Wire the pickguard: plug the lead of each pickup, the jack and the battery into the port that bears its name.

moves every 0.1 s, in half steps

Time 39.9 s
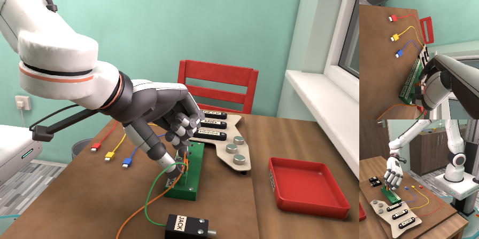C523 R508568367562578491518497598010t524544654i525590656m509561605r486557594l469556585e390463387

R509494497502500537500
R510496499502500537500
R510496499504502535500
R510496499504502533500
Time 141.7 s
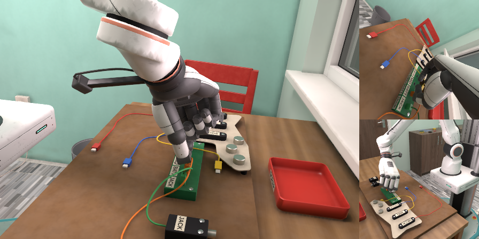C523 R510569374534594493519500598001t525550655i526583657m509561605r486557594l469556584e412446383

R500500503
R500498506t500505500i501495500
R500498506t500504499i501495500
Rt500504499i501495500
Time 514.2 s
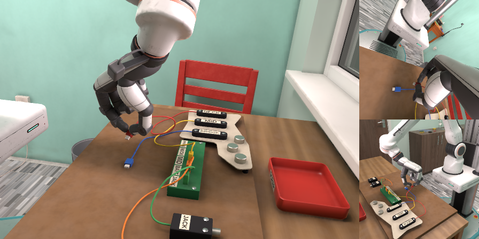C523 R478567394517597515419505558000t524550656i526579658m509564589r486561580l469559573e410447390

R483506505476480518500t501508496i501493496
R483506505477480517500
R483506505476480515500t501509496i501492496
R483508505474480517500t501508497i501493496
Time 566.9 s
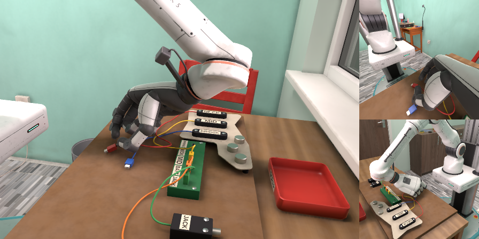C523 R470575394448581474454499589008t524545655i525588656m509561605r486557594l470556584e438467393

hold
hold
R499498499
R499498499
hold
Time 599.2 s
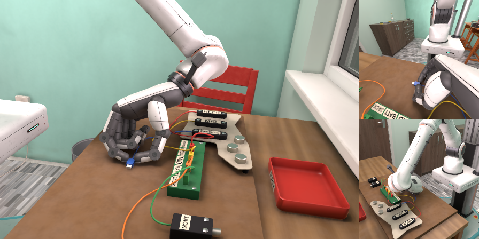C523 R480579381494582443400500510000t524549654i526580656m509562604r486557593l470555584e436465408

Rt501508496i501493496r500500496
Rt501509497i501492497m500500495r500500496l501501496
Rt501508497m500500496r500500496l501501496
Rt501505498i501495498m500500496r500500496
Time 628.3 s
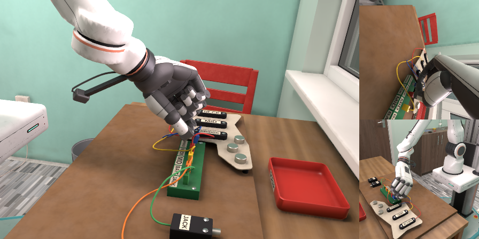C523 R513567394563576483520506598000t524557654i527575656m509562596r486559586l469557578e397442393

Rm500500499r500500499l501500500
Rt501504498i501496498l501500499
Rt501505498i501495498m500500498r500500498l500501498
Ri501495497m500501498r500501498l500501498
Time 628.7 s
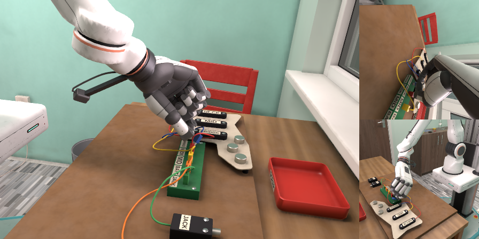C523 R513567394563576483520506598000t524557654i527574656m509562595r486559585l470557577e397442393

Rt501506497i501494497m500501497r500501497l500501498
Rt501507497m500501497
Ri501493497m500500497r500501498l501501498
Rm500500497r499501497l500501498
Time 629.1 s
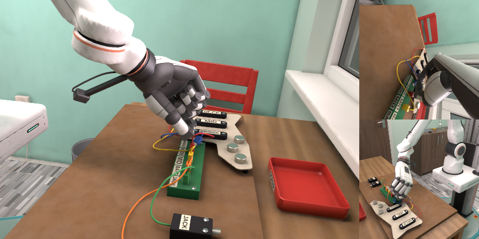C523 R513567394563576483520506598000t524558654i527574656m509563592r486560582l469558574e397442393

Rt500502499i500498499m500501496r499501496l500501497
Rt500500499i500500499m500501499r500501498l500500499
Rm500499503r500499502l501499502
Rm500499505r500499504l501498504
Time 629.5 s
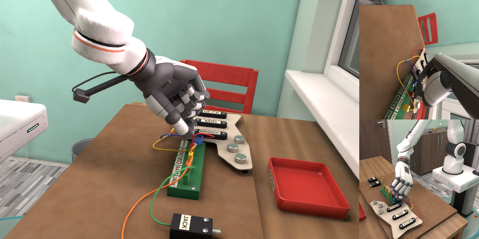C523 R513567394563576483520506598000t524556654i527575656m510564590r486561580l469559573e397442393

Ri500499500m500499505r500498504l501499504
Rm500500504r500499503l501499503
Rr500499502
Rm500500502
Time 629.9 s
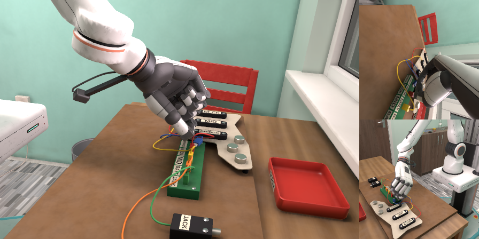C523 R513567394563576483520506598000t524556654i526575656m510563595r486559585l469557577e397442393

R497490500t501500500i500501499m500499502r500500502l501500501
R494476500t500494501i499507500m499500503r500500503l500500502
R490458501t500489502i498513501m499500503r500501505l500500504
R489442500t500489501i498513501m500500503r500501505l500500504
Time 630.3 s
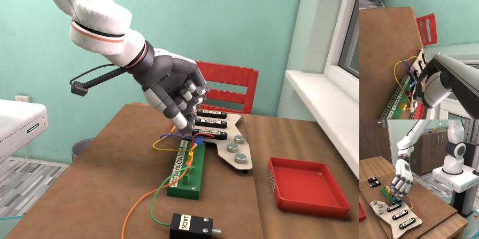C523 R512562394563576483520506598000t524551654i526581656m509562598r486559588l469557579e393441394

R489436500m500500503r500500503
R492440500m500500503r500499502l500500502
R497460500m500500503r500499502
R499482499m500500503l501499502
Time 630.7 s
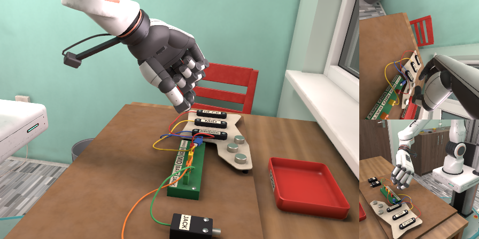C523 R510551394563576483520505598010t524544655i525590657m509562602r486559592l469557583e384439397

Rm500500503r500499502
R500500500
Rm500500502r500499501
hold
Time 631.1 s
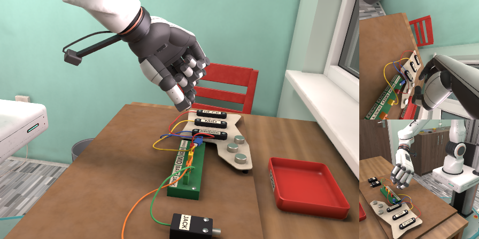C523 R511550394563576483520505598010t524544655i525590657m509562605r486557594l470556584e384439397

R501500499500502500500
R507502499501506501500
R513504499501508501500
R516506499501510501500
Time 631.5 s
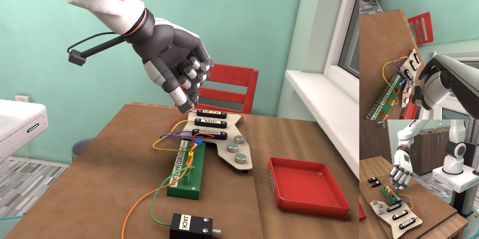C523 R513551394561577480525505597010t524544655i525590657m509562606r486557594l470556584e385439397

R521506499504514501500
R524508499504518501500
R528512498504520501500
R531514498506522503500
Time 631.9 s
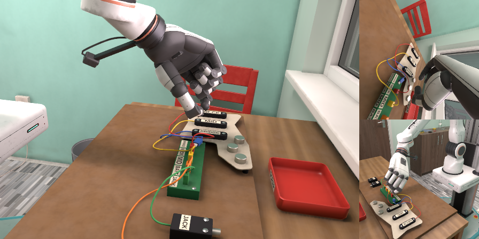C523 R519553393556579475538502592010t524544655i525590657m509562606r486557594l470556584e389440396

R531516495504526504500
R531518495503528503500
R530518493503528503500
R530520490501530501500
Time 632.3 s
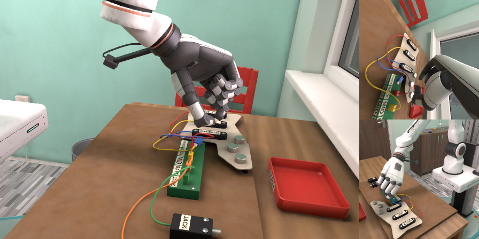C523 R525558391547582466557501582010t524544655i525590657m509562606r486557594l470556584e396442396

R528518486499532501500
R526518483497532503500
R521516479496532501500
R519512476492530500500
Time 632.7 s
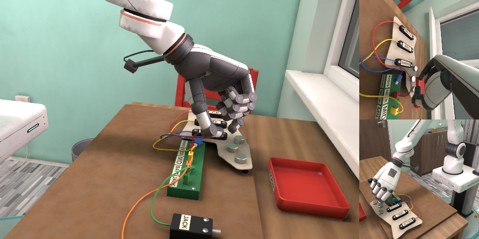C523 R530563387535582454575504566010t524544655i525590657m509562606r486557594l470556584e402443398

R516506473489530500500
R515500469486532500500
R509496469484530498500
R506490469483530497500
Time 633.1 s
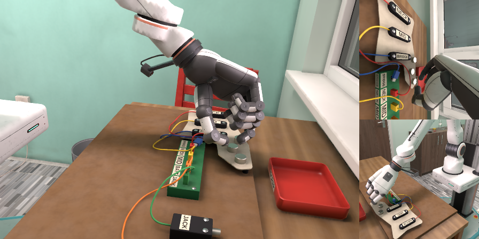C523 R532564380523577440588510546010t524544655i525590657m509562606r486557594l470556584e407445400

R505486470483530497500
R502486470483530497500
R499484476482530496500
R497482483483530494500
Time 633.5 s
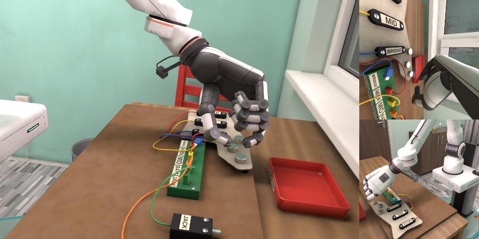C523 R532562374510570429596511526010t524544655i525590657m509562606r486557594l470556584e411447402

R496480490486530494500
R493482496486530494500
R493482501489530494500
R493486510492530494500
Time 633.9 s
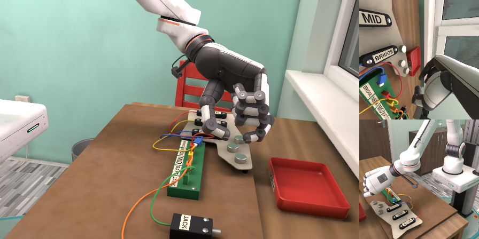C523 R530558373494564423600508499010t524544655i525590657m509562606r486557594l470556584e416450406

R490486518492530494500
R487490527494528494500
R485492531496528496500
R485494534497526494500
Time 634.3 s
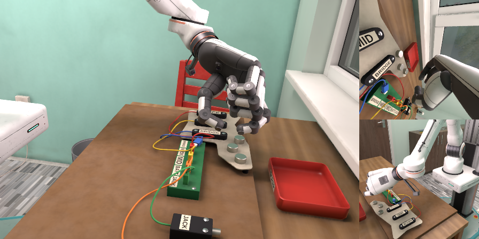C523 R526556379480562424597503477010t524544655i525590657m509562606r486557594l470556584e421453411

R484498538499524496500
R481500538500524497500
R481502535500522497500
R481502535500518500500
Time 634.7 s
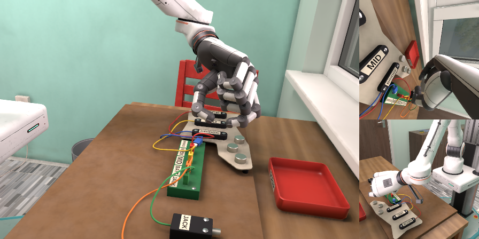C523 R522557387471563428593500463010t524544655i525590657m509562606r486557594l470556584e425457416

R483502534500516500500
R484504530501516499500
R486504525501512499500
R487502521500510500500
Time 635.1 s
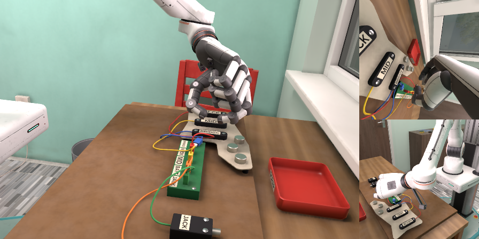C523 R518558395463564432588499452010t524544655i525590657m509562606r486557594l470556584e427459420

R490500515501508501500
R494500508
R494498503
hold
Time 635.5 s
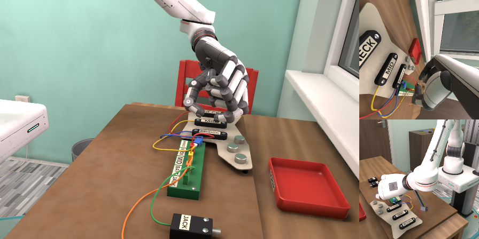C523 R517558397461564434586500450010t524544655i525590657m509562606r486557594l470556584e428460421

hold
hold
R497508497500502500500
R496518496
R492524491497502500500
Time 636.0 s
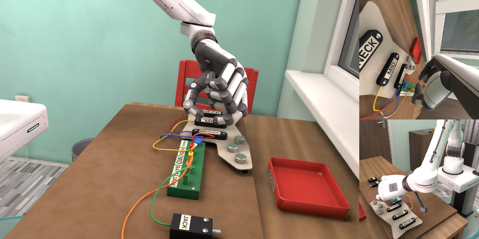C523 R517559397460564434586500449010t524544655i525590657m509562606r486557594l470556584e429461421

R487526490
R489526491497500500500
R492522491
R493518493499500501500
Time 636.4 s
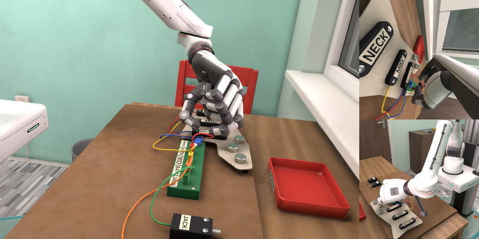C523 R515566395460562433586499448010t524544655i525590657m509562606r486557594l470556584e430463422

R494514494
R496508499
Ri500499500
hold
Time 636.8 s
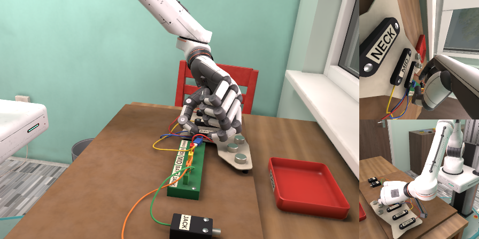C523 R514568395459562433586500448010t524544655i525590657m509562606r486557594l470556584e431464422

hold
R499500499
R497504497499500496500
R497508497
R496510499497500497500
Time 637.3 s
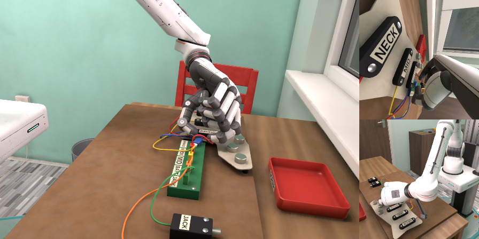C523 R514570395461562432585498448010t524544655i525590657m509562606r486557594l470556584e431464423

R497510497496500496500
R497510497497500494500
R496508499
R496504499
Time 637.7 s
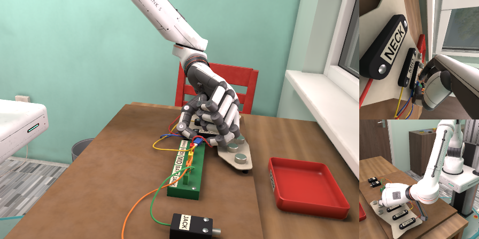C523 R514572395462562431585494448010t524545654i525590657m509562606r486557594l470556584e432465423

R499504499
hold
R497498497
R497496497t502500501
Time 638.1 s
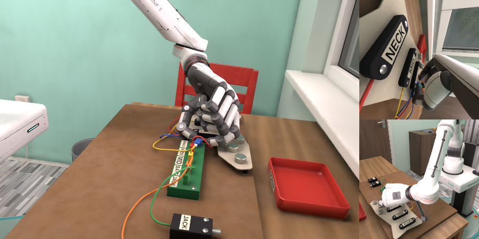C523 R514572394462562431585495448010t524544654i525590657m509562606r486557594l470556584e432465423

Rt502501501
hold
hold
Rt502500500
hold
R497498497
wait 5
R497498500t500502500i500496500
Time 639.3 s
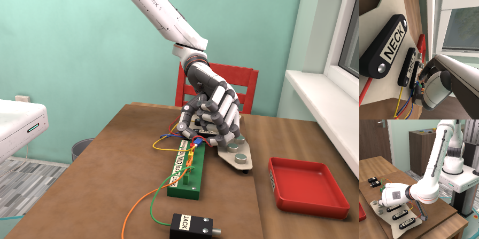C523 R514572394462562431585495448009t525545655i525589657m509562606r486557594l470556584e432465423

R494496500t500504500i501494500
Rt500504500
R496498499t500503500i501494500
Rt500503500i501494500
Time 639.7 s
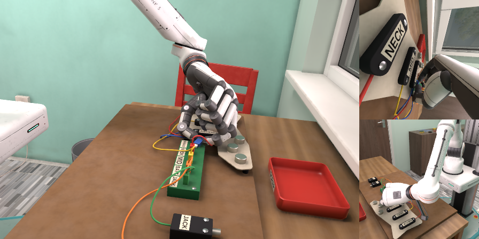C523 R513571395462562431585495448002t525549655i526583657m509562606r486557594l470556584e432464423

Ri501494500
Rt500500499i500497498
Rt500505497i501494496m500500497r500500497l500500498
Rt501509496i502490495m500499495r500500496l501500496
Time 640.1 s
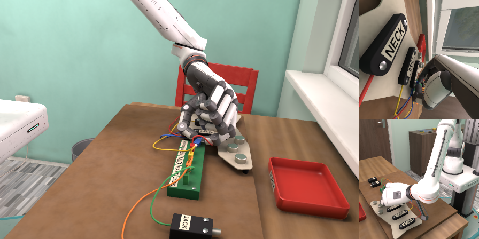C523 R514571395462562431585495448001t525549655i526580657m509562605r486557593l470556584e432464423

Rt501510496i502490495r500500496
R499496499m500500495r500500496l501501496
R497486500m500500495r500500496l501501496
R497474500501502496500r500500496
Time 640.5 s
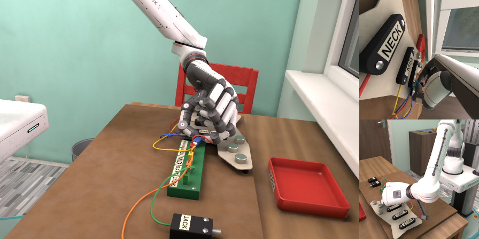C523 R513570395462562431585494448000t525550654i526579657m509561597r486557587l470557578e431464423

R496474499506508486500m500500496r500501496l500501497
R494480497510514476500m500500496r500501496l500501497
R493486496513518470500
R493486496513518470500m500501496r499501496l500501497
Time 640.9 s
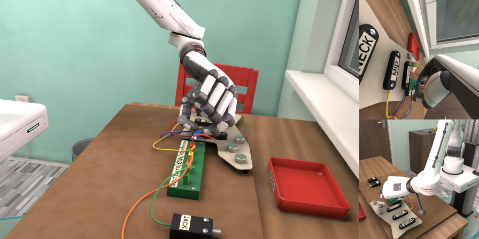C523 R513567395468574440577484438000t525550654i526579657m509561593r486558583l470558575e427460421

R492486497514518472500
R490488496514518472500
R492490494513518470500m500502498r500502499l500501499
R490492496514518472500
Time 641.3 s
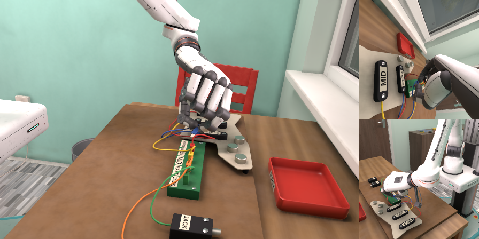C523 R512565395479585453563475426000t525550654i526579657m509564590r486559580l469559572e422455418

R492490497513518473500
R490492496513520473500r499502499
R490494496514518472500
R492494494514518472500
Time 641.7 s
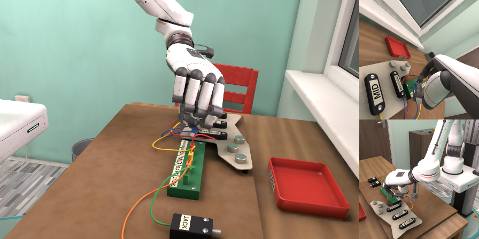C523 R511564395490592463548472417000t525550654i526579657m509564589r486561580l469560572e417452416

R490496496513520473500
R490496496513520473500
R490496496514518472500
R492498494514520472500
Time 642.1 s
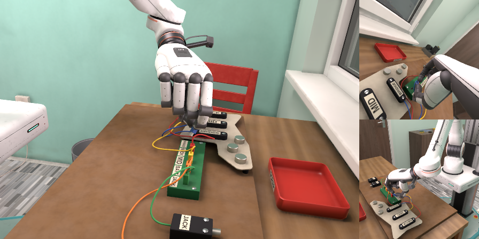C523 R511564395509596475526473407000t525550654i526579657m509564589r485561579l469560572e413449414

R492500494513520473500
R492500497513520473500
R492500497516520473500
R492502497516520473500
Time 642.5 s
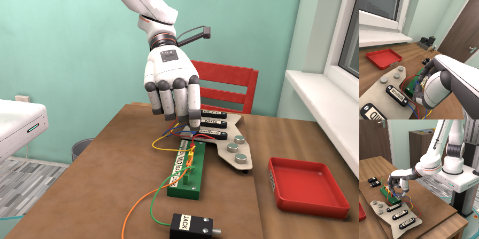C523 R510564395526595483506480402000t525550654i526579657m509564589r485561579l469560572e409447412

R493502496514520475500
R493502496513520473500
R493504496513520473500
R494504497514520475500
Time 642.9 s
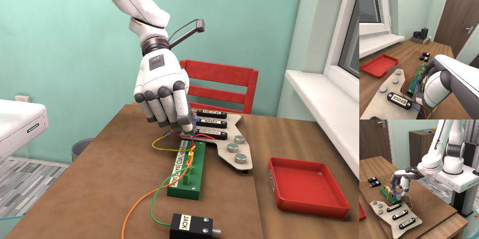C523 R510565394543589487488491401000t525550654i526579657m509564589r485561579l469560572e407446411

R494506497513516479500
R496506496512514483500
R496504496507508490500
hold
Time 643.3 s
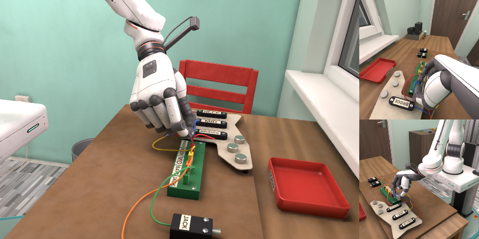C523 R510566394551585489479500402000t525550654i526579657m509564589r485561579l469560572e406445411

R499498499500500500500
hold
hold
R500504500499500499500
R501510501497500497500
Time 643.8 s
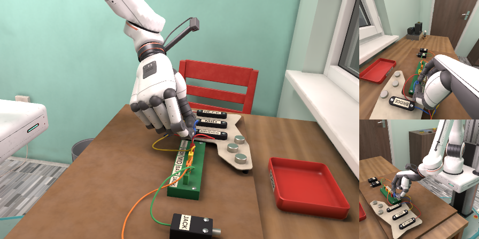C523 R510567394552585488479499402000t525550654i526579657m509564589r485561579l469560572e406446411

R500512500497500497500
R500510500497500497500
R499508499497500497500
R499504499
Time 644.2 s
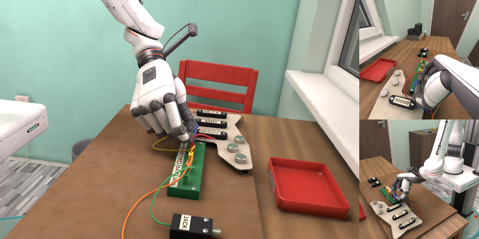C523 R511569394553583486479497402000t525550654i526579657m509564589r485561579l469560572e409447412

R499502499499500499500
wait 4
R499500499
hold
R499500499501502499500
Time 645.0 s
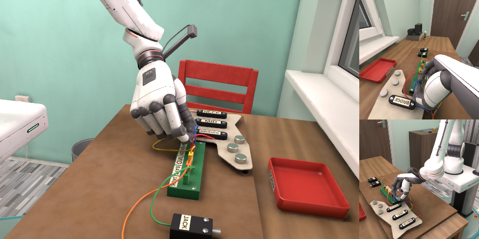C523 R511570394554583486479497402000t525550654i526579657m509564589r485561579l469560572e409447413

R499502499
hold
R499502499
R499504499
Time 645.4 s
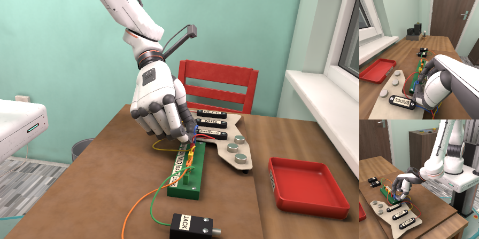C523 R511570394554583486478497402000t525550654i526579656m509564589r485561579l469560572e409447413

R499504499500502500500
R499498499500500500500
hold
hold
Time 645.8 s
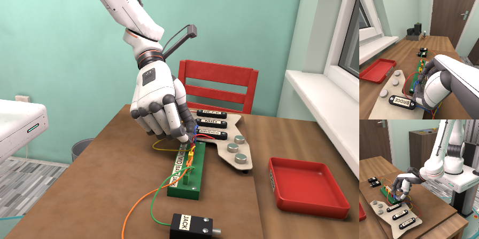C523 R511570394554583486478497402000t525550654i526579657m509564589r485561579l469560572e409447413

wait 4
R499498501
R499498501500502500500
R499498501
hold
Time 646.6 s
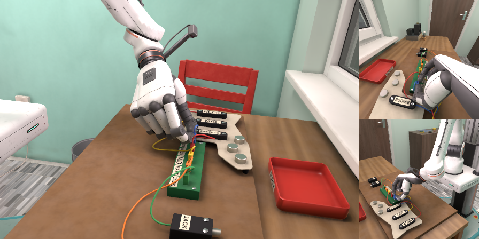C523 R511570394554583485477497403000t525550654i526579657m509564589r485561579l469560572e410447413

hold
R500500500
R500502500
R499502499
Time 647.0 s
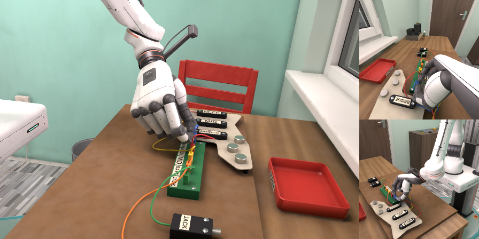C523 R511570394554583485477497403000t525550654i526579656m509564589r485561579l469560572e410447413

R499502499
R499502499
hold
R499504499
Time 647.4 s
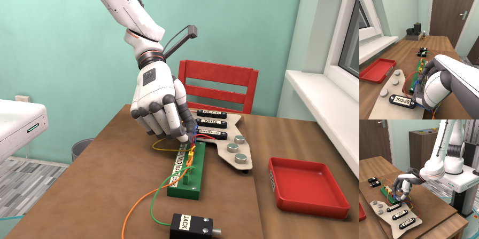C523 R511570394554583485477497403000t525550654i526579656m509564589r485561579l469560572e410447413

hold
R499498499
hold
hold
